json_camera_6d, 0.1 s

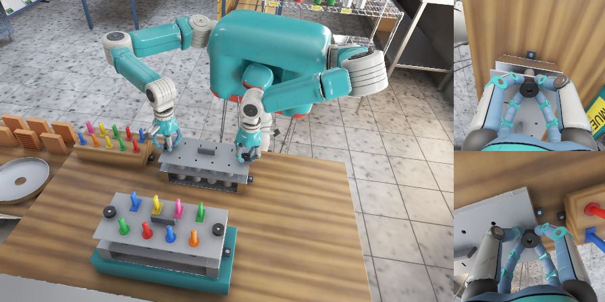R -201 -22 990, -4 71 70, -34 -67 66, 27, tips 0 -20 123, 20 0 124, 0 20 123, -19 0 123. L 65 17 972, -5 71 70, 73 51 -46, 28, tips 0 20 124, 20 0 124, 0 -21 124, -21 0 124. Camera 810, 5 -71 -70
{"right": {"position": [-0.201, -0.022, 0.990], "rotation": [-0.941, 0.208, -0.268, -0.336, -0.675, 0.657], "gripper": 0.027, "thumb": [0.000, -0.020, 0.123], "index": [0.020, 0.000, 0.124], "middle": [0.000, 0.020, 0.123], "ring": [-0.019, 0.000, 0.123]}, "left": {"position": [0.065, 0.017, 0.972], "rotation": [0.685, -0.490, 0.540, 0.727, 0.506, -0.464], "gripper": 0.028, "thumb": [0.000, 0.020, 0.124], "index": [0.020, 0.000, 0.124], "middle": [0.000, -0.021, 0.124], "ring": [-0.021, 0.000, 0.124]}}

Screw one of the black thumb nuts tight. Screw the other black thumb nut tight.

{"right": {"position": [-0.201, -0.022, 0.991], "rotation": [-0.993, -0.109, 0.048, 0.111, -0.695, 0.711], "gripper": 0.007, "thumb": [0.000, 0.000, 0.111], "index": [-0.009, 0.000, 0.104], "middle": [0.000, -0.007, 0.105], "ring": [0.009, 0.000, 0.104]}, "left": {"position": [0.065, 0.017, 0.973], "rotation": [0.934, -0.217, 0.282, 0.353, 0.669, -0.654], "gripper": 0.010, "thumb": [0.000, 0.006, 0.116], "index": [-0.002, 0.000, 0.111], "middle": [0.000, 0.000, 0.111], "ring": [0.000, 0.000, 0.111]}}
